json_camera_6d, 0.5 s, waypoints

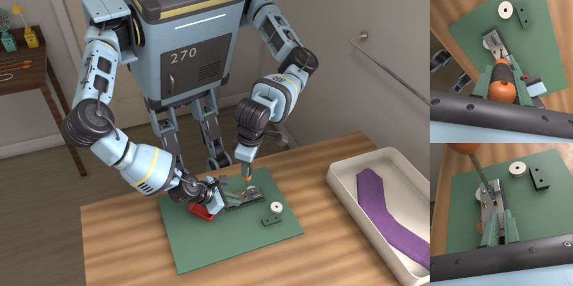R 66 183 1072, 73 27 63, 33 68 -66, 10. L 95 73 984, 1 69 72, -39 67 -63, 31. Base. Camera 942, -1 -70 -72
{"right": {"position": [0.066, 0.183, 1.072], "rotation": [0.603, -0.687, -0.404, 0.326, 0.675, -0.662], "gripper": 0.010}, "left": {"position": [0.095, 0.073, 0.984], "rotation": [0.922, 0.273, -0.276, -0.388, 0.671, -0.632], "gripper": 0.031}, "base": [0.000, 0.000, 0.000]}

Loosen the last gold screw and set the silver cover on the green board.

{"right": {"position": [0.066, 0.183, 1.072], "rotation": [0.606, -0.682, -0.409, 0.313, 0.678, -0.665], "gripper": 0.000}, "left": {"position": [0.095, 0.072, 0.982], "rotation": [0.996, 0.055, -0.064, -0.084, 0.726, -0.682], "gripper": 0.000}, "base": [0.000, 0.000, 0.000]}
